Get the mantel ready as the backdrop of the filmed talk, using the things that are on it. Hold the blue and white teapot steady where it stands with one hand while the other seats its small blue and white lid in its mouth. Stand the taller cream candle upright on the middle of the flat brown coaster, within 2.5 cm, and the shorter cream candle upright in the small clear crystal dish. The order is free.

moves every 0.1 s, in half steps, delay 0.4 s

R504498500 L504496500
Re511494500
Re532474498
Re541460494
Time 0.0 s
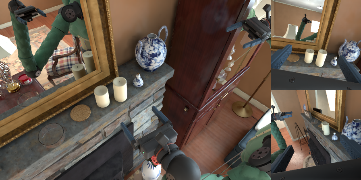C550 R608626433408521468466496594110e730684526 L501635337447508585585502553110e524752262

R507496497e543456493
Re540458492
Re539458490
Re537460489
Re534460488 L504498498
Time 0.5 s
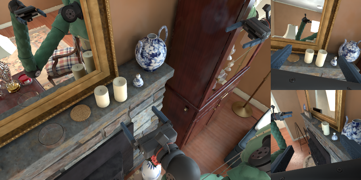C550 R608626433408521468466496594110e736678526 L501635337447508585585502553110e524752262

Re531460487
Re530464488
Re527464487
Re527464487
Re526462485 L504496500
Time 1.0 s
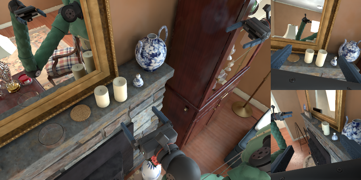C550 R608626433408521468466496594110e748665523 L501635337447508585585502553110e524752262

Re524462484
Re522464485
Re517466484
Re519464484
Re518464482
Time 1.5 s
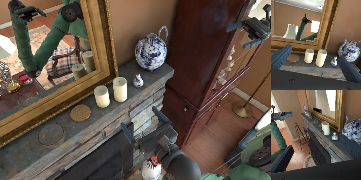C550 R608626432408521468466496594110e757654518 L501635337447508585585502553110e524752262

Re517466482
Re517466482
Re514464481
Re514466481
Re511466480
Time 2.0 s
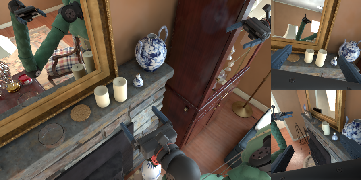C550 R608626433408521468466496594110e764643513 L501635337447508585585502553110e524752262

Re511466478
Re511466478
Re509466479
Re509466479
Re508464477
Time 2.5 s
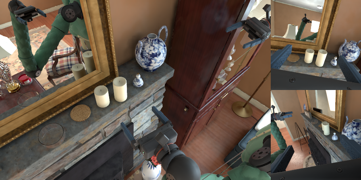C550 R608626433408521468466496594110e770633507 L501635337447508585585502553110e524752262

Re506468478
Re500476485
hold
hold
hold
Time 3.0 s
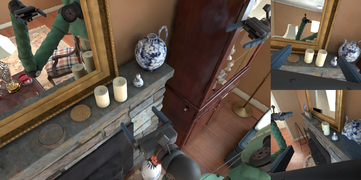C550 R608626433408521468466496594110e775624500 L501635337447508585585502553110e524752262

hold
hold
hold
R506502498 L506500498
R504510498e492514506 L506508498e501514502
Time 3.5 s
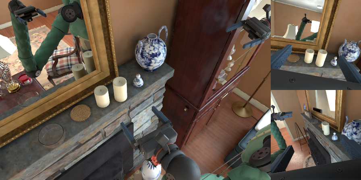C550 R608626433408521468466496594110e776621497 L500635337447508585585502553110e524752262

R504520500e492524506 L504518500e500524500
R504528500e492534506 L503526501e499530498
R504532500e492538506 L504532500e500536500
R504540498e492542506 L506540500e501546502
R504546498e491542504 L506544500e503552503
R506552498e493542503 L504550498e506556504
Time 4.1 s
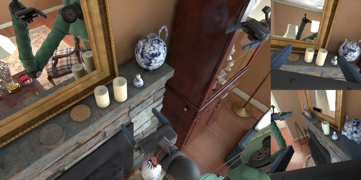C550 R608629433408522468466496594110e776623497 L501638337447508585585502553110e524755262

R506544498e493542505 L504542498e503548503
R506538498e492544506 L506536500e501542502
R504536500e490544506 L506536500e500540500
R504538500e492542506 L504536500e500542500
R504540498e491540504 L504538500e501544502
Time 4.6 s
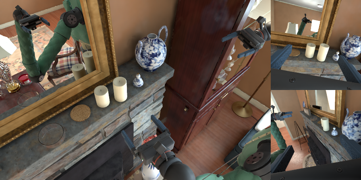C550 R608641433408522468466496594110e776634497 L501650337447508585585502553110e525767263

R504538498e491542504 L504536498e500542500
R504538498e492544506 L504538498e500542500
R504542500e492546506 L504540498e502546499
R504540500e492544506 L504538500e502544499
R504536498e492542506 L504534500e500540500
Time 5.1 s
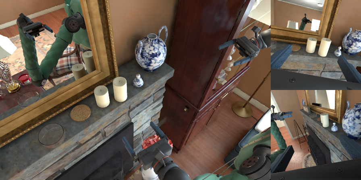C550 R608651433408521468466496594110e776645497 L501660337447508585585502553110e525779263

R506540498e492542506 L506538500e501544502
R506540498e493542505 L504540498e501544502
R504536500e492542506 L504534498e500540500
R504536498e492542506 L504534500e500540500
R504534498e491540504 L504532500e499538498
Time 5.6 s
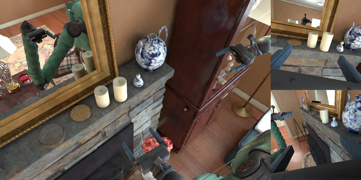C550 R608664433408521468466496594110e776656497 L501673337447508585585502553110e525790263

R504538498e491542504 L504538500e500542500
R504538500e492544506 L504538498e500544500
R504538500e492542506 L504538498e500542500
R504540498e493540503 L504538500e503544501
R504540498e491542504 L504538500e501544502
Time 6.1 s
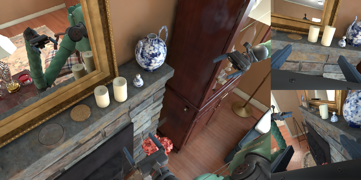C550 R608675433408521468466496594110e776667497 L501684337447508585585502553110e525801263

R504538498e492542506 L504536498e500540500
R504540500e493544505 L504538498e502544499
R504538500e493542505 L504536500e500542500
R504536498e492542506 L504536500e500540500
R504536498e492544506 L504536500e500540500
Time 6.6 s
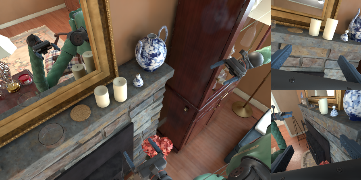C550 R608685433408521468466496594110e776678497 L501694337447508585585501553110e525812263

R504532498e492544506 L504530498e497534497
R504524498e492540506 L504522498e494526496
R504516498e492528506 L504514500e497518497
R504508500 L504506500
hold
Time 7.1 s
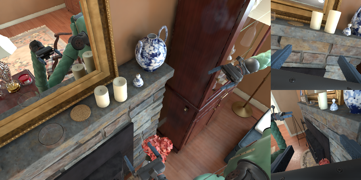C550 R608696433408521468466496594110e776690497 L501705337447508585585502553110e525823263

hold
hold
L504494500
L508472510497496497500
L514448523495492493497
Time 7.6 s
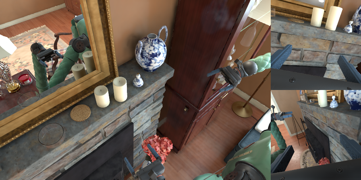C550 R608701433408521468466496594110e776696497 L501710337447508585585502553110e524827262

L518436527493490492500
R506498500 L518436527493490492500
L516438528495490493500
L514442529495490493500
L513448527495492493500
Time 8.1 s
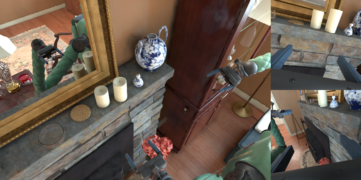C550 R608701433408522468466496594110e776696497 L501705340445511583583500555107e521817257

L513452527495492493497
L511454526495492493500
L511456526495492493496
L510458529493492494500
L510462529493492494500
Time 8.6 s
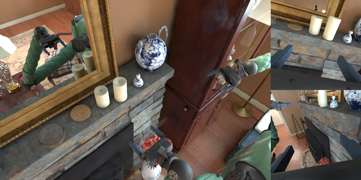C550 R608701433408521468466496594110e776696497 L505688348438521576577498563107e518783241

L510464529495492493500
L507462532495490493497
L505464534493490492500
L505464539492490490500
L505466543494488490500
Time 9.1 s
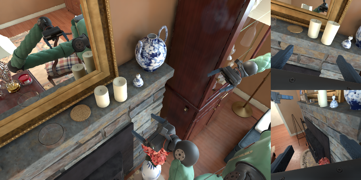C550 R608701433408521468466496594110e776696497 L506678356434529569571497570103e529747225

L502470547492486490496
L500474552489486489500
L496476560488484487500e537374565
L491484573489482485500e530378583
L484496582489482485496
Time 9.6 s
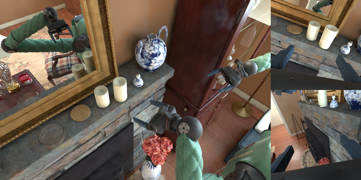C550 R608701433408521468466496594110e776696497 L507669365430539560564496577100e544710223

L479504586488482487500
L473510587488484487500
L463520584491486489500
L456530578494488490500e484454608
L457532554495492493500e461492579
